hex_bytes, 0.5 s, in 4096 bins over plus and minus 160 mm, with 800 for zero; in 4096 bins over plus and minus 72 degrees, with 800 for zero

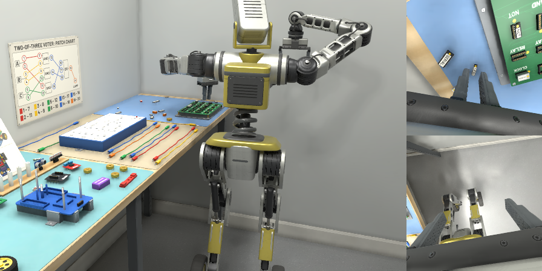R 423 270 1954, 1 100 0, 98 -1 -21, 110. L 29 500 2263, -4 100 6, -80 0 -60, 19. Base. Camera 536, 1 30 95, 100 -2 0

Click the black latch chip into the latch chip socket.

8008008008008008000008007FB8D48098497FEDA2800800800
